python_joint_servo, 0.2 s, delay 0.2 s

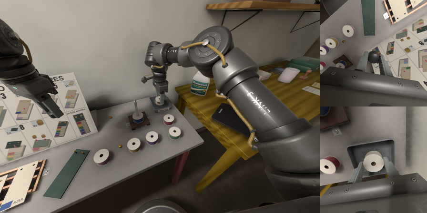R joints 114 -7 -135 54 -63 47 -133, 653 -84 50, 0 0 -100, 97 26 0, 54. L joints 150 37 -127 117 -74 42 133, 431 299 201, 0 0 -100, 47 88 0, 30. Torso joints 562. Base. Camera 133 -12 446, 74 -11 -66, -14 -99 0
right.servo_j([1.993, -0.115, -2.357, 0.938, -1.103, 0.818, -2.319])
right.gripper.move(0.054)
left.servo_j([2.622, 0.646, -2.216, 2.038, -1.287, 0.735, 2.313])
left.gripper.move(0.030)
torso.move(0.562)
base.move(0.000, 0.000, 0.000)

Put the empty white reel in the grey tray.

right.servo_j([1.968, -0.110, -2.352, 0.945, -1.089, 0.790, -2.308])
right.gripper.move(0.067)
left.servo_j([2.622, 0.646, -2.217, 2.037, -1.287, 0.736, 2.312])
left.gripper.move(0.023)
